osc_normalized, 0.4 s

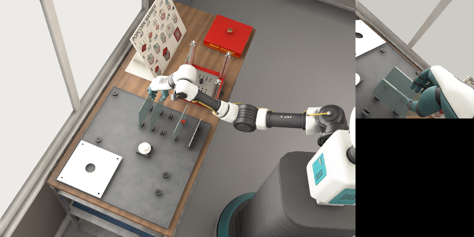R 685 -372 216, 2 0 -100, 97 -24 2, 22, tips 15 28 125, 21 65 125, 4 65 125, -13 66 122, -28 68 110. Base. Camera 667 549 1583, -5 -52 -86, -100 -4 8

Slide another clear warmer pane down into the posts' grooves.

[0.000, 0.006, -0.157, -0.009, 0.010, 0.000, 0.54, 0.000, 0.000, 0.000, 0.000, 0.000, 0.000, 0.000, 0.000, 0.000, 0.000, 0.000, 0.000, 0.000, 0.000, 0.000, 0.000, 0.000, 0.000]
